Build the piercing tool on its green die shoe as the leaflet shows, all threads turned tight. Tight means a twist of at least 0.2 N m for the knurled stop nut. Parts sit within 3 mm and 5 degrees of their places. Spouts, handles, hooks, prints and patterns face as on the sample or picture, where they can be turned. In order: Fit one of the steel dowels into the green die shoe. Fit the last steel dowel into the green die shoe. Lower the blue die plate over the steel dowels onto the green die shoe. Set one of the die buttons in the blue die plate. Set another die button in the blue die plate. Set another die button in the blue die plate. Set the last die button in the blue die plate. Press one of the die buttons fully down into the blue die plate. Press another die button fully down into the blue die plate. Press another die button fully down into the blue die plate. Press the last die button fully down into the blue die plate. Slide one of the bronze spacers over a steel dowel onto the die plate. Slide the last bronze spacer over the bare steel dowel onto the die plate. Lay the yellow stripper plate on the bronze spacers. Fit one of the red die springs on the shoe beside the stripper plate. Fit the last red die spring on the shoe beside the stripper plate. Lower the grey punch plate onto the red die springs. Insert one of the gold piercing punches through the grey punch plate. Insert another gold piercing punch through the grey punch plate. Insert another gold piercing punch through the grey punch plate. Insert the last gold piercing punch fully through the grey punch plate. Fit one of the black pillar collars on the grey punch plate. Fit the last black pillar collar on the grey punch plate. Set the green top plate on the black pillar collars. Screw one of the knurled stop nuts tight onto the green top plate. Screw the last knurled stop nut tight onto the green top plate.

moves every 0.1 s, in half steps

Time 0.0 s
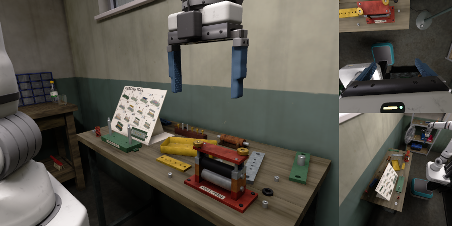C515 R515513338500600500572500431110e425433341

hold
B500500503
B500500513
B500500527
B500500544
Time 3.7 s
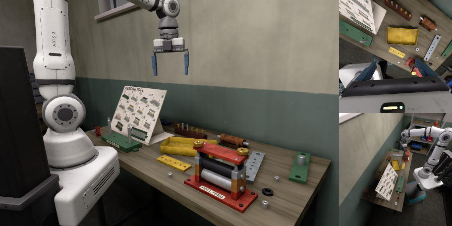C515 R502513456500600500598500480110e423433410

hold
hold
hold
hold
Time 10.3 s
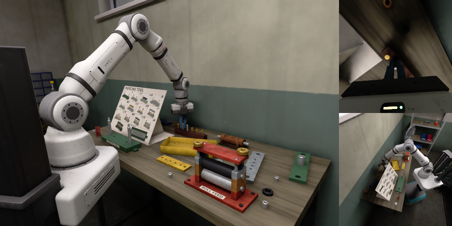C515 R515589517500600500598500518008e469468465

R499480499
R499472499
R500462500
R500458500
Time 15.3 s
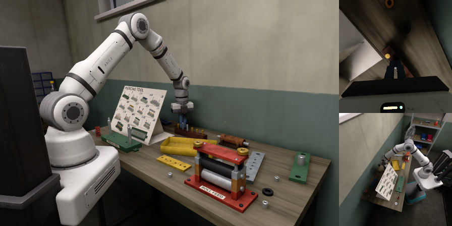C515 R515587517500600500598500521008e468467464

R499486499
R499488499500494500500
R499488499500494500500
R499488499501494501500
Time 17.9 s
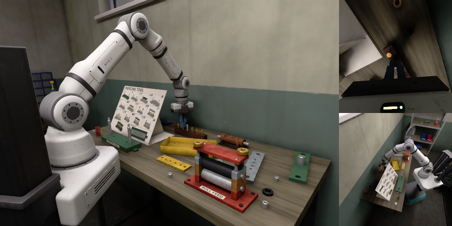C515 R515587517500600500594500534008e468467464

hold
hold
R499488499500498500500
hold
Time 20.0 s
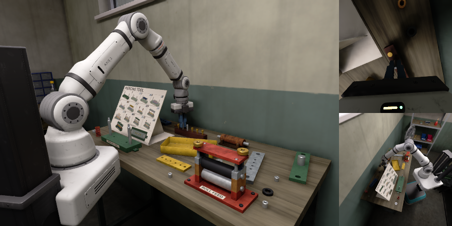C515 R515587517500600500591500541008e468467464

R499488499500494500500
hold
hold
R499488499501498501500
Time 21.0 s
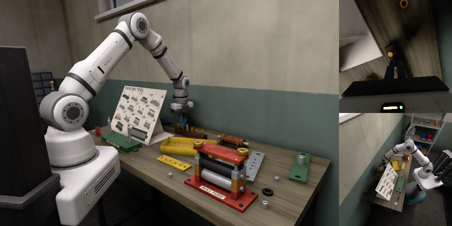C515 R515587517500600500590500544008e468467464

hold
R499488499501494501500
hold
hold
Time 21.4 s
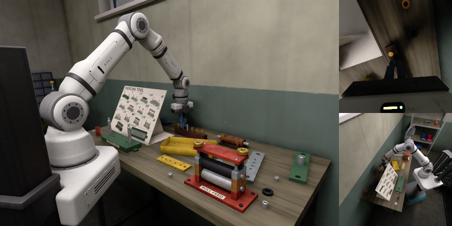C515 R515587517500600500588500547008e468467464

hold
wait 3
R499488499500498500500
R500490497500496500500
R500490497500494500500
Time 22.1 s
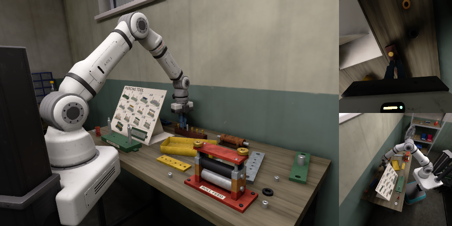C515 R515587517500600500588500548008e468467464

R500490497500494500500
R500490497500496500500
R499490499500496500500
hold
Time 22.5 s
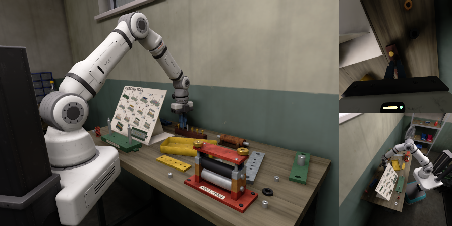C515 R515587517500600500586500551008e468467464

hold
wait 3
R500490497500496500500
hold
R501488499500496500500
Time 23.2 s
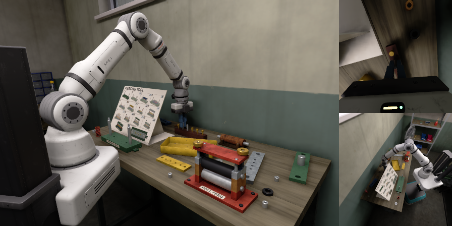C515 R515587517500600500585500552008e468467464

R501488499500496500500
R501488499500494500500
hold
hold
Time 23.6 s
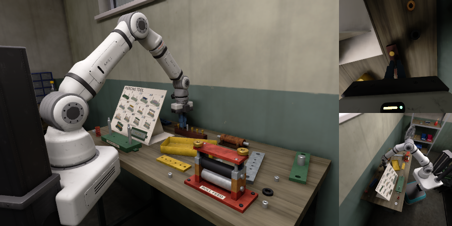C515 R515587517500600500584500555008e468467464

R501488499500498500500
hold
hold
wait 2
R499488499500498500500
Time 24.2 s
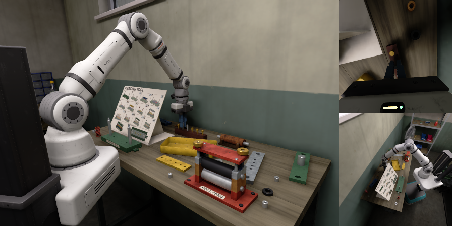C515 R515587517500600500583500555008e468467464

R499488499500496500500
hold
R499488499500496500500
hold
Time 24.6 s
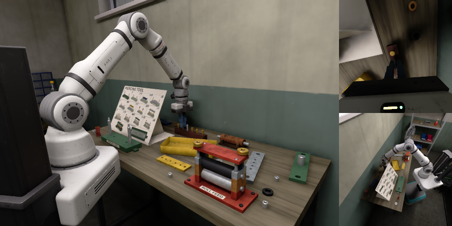C515 R515587517500600500582500557008e468467464

hold
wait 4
R499490499501498501500
R499490499501496501500
hold
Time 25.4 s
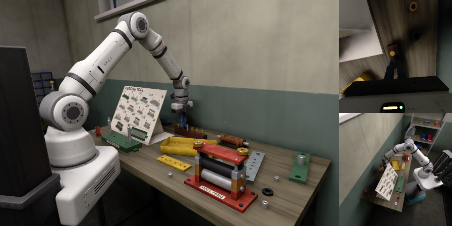C515 R515587517500600500581500559008e468467464

R499490499500496500500
hold
R499490499500496500500
hold
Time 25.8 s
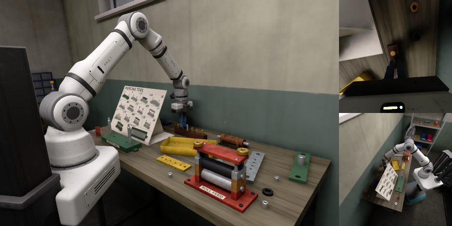C515 R515587517500600500580500560008e468467464

hold
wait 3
R500488500500498500500
R500488500500496500500
R500488500500494500500
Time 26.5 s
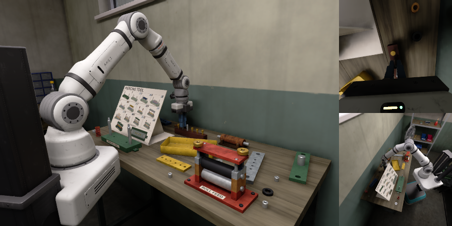C515 R515587517500600500579500562008e468467464

hold
R500488500500496500500
R500488500500494500500
hold
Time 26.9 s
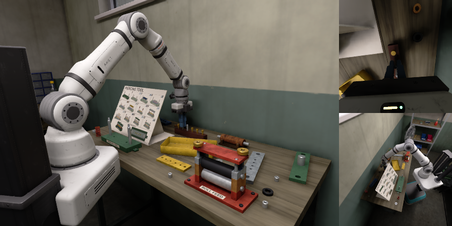C515 R515586517500600500577500564008e468467464

hold
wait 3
R499488499501498501500
R499488499501496501500
R499488499500496500500
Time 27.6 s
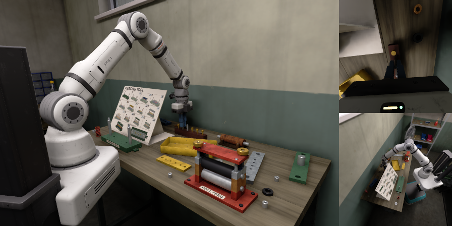C515 R515586517500600500576500566008e468467464

R499488499500496500500
R499488499500496500500
R499488499500496500500
R499488499500496500500
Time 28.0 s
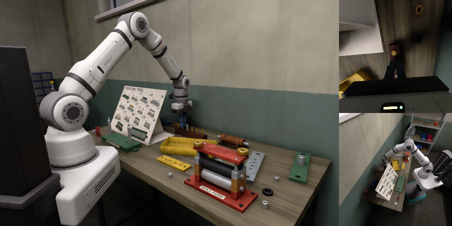C515 R515586517500600500574500567008e468467464

hold
hold
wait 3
R500490497500496500500
hold
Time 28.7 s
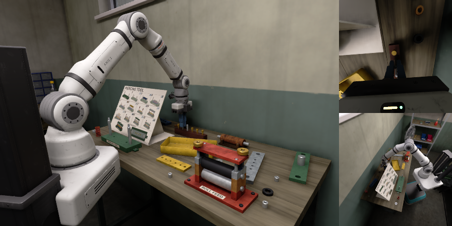C515 R515586517500600500573500569008e468467464

R500490497500496500500
hold
R500490497500496500500
hold
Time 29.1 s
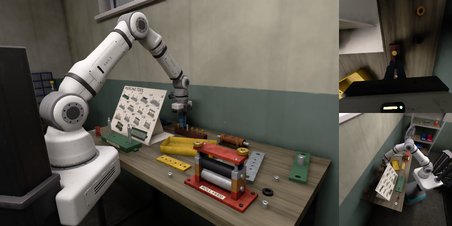C515 R515586517500600500571500570008e468467464

hold
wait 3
R499490499500498500500
R499488499500496500500
hold
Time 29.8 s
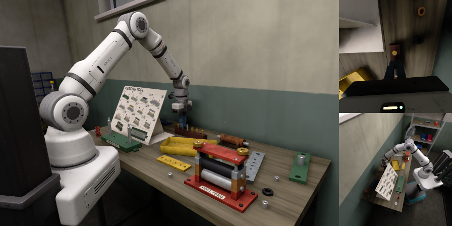C515 R515586517500600500570500571008e468467464

R499488499500496500500
R499488499500496500500
R499488499499496501500
hold
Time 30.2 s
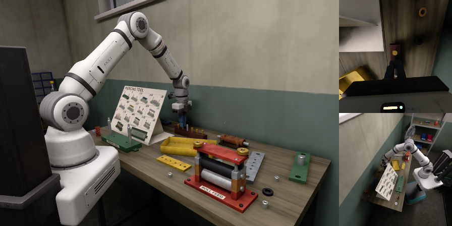C515 R515586517500600500568500573008e468467464

R499488499501498501500
hold
hold
hold
R499488499500498500500
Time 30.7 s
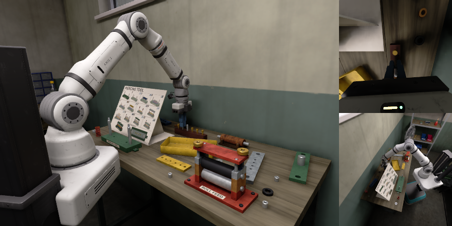C515 R515586517500600500568500573008e468467464

hold
R499488499500496500500
hold
R499488499500496500500
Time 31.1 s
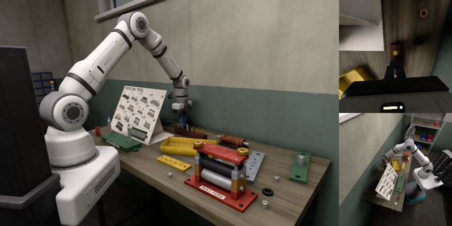C515 R515586517500600500567500575008e468467464

R499488499500496500500
hold
hold
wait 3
R499488499500496500500
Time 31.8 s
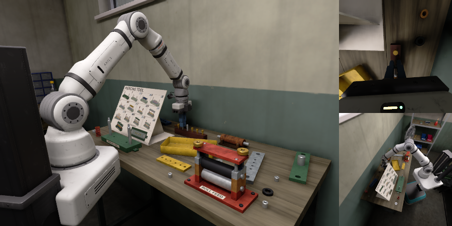C515 R515586517500600500565500576008e468467464

hold
R499490499499496501500
R499490499499496501500
R499490499500496500500
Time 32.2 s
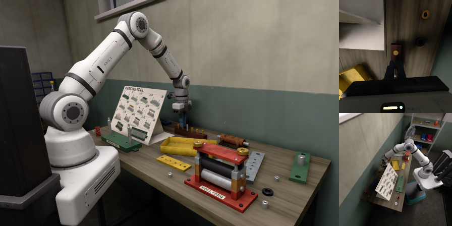C515 R515586517500600500563500577008e468467464

R499490499500496500500
hold
hold
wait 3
R499490499500496500500
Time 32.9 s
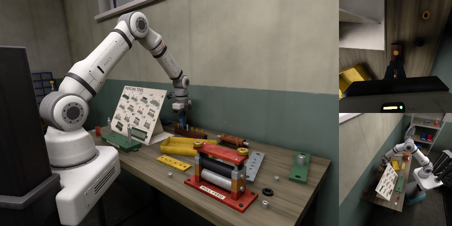C515 R515586517500600500562500578008e468467464

hold
R499488499499496501500
R499488499499496501500
R499488499501496501500
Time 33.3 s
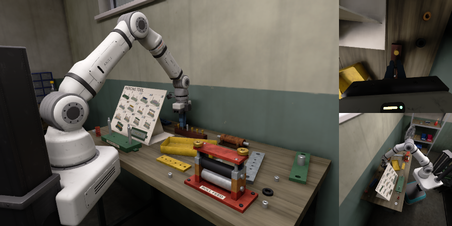C515 R515586517500600500560500580008e468467464

R499488499501496501500
hold
hold
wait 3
R499488499500498500500
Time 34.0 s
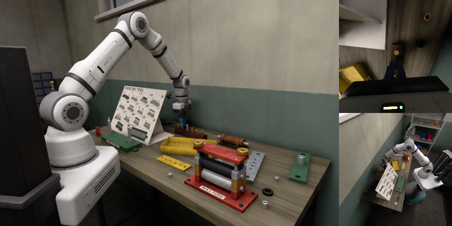C515 R515586517500600500559500581008e468467464

R499488499500496500500
R499488499500494500500
hold
R499488499500496500500
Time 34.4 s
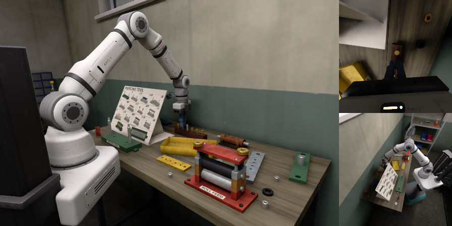C515 R515586517500600500557500582008e468466464

R499488499500496500500
hold
hold
hold
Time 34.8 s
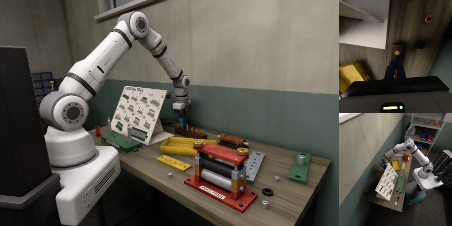C515 R515586517500600500555500583008e468466464

hold
hold
R499490499500498500500
R499490499500496500500
hold
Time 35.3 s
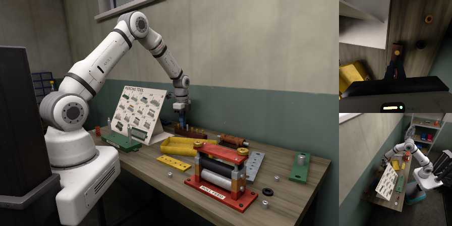C515 R515586517500600500555500584008e468466464

R499490499500496500500
R499490499500496500500
R499490499500496500500
hold
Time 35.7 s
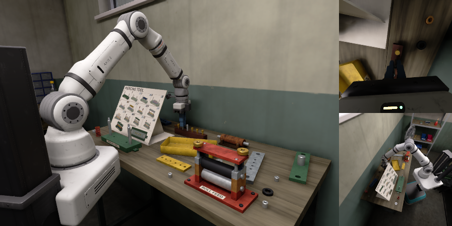C515 R515586517500600501553500585008e468466464

hold
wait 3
R500490497500498500500
R500490497499496501500
hold
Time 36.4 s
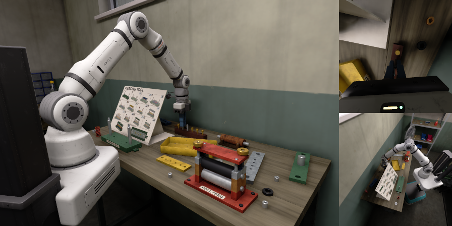C515 R515586517500600500551500586008e468466464

R499488499500496500500
hold
hold
R499488499500498500500
hold
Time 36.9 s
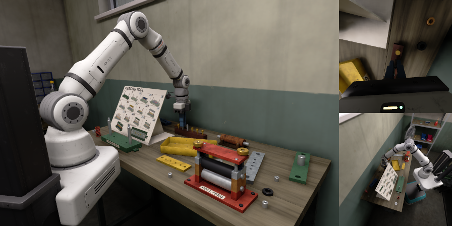C515 R515586517500600500550500587008e468466463

hold
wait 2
R500488497500498500500
R500488497500496500500
R500490497500496500500
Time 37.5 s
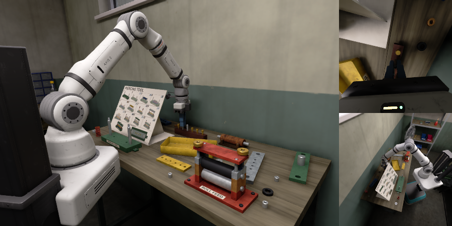C515 R515586517500600500548500588008e468466463

R500490497500496500500
R500490497500496500500
R500490497500496500500
hold
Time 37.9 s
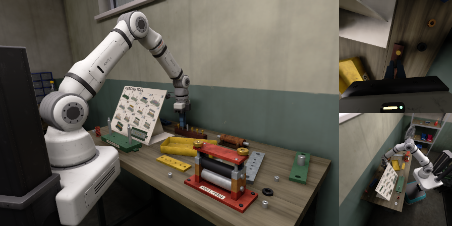C515 R515585517500600500546500589008e468466463

hold
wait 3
R499490499500496500500
hold
R499490499500496500500
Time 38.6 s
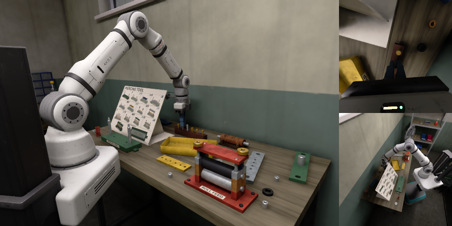C515 R515585517500600500545500590008e468466463

R499490499500496500500
R499490499500494500500
hold
hold
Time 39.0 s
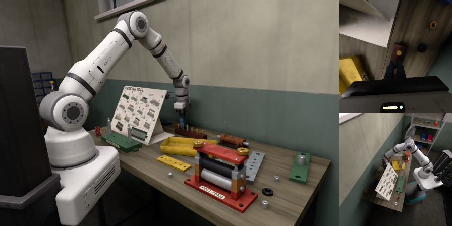C515 R515585517500600500542500591008e468466463

R499488499499498501500
hold
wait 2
R499490499500498500500
R499490499500496500500
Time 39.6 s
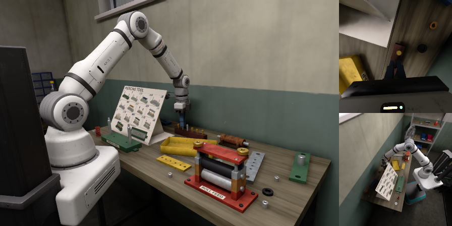C515 R515585517500600500541500591008e468466464

R499490499500496500500
R499490499500496500500
R499490499500494500500
hold
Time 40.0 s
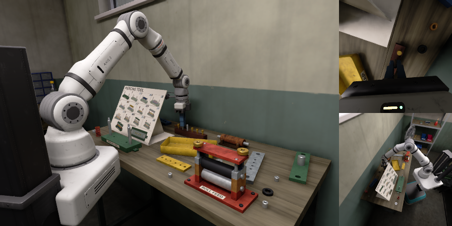C515 R515585517500600500538500592008e468466463

hold
R499490499499498501500
hold
hold
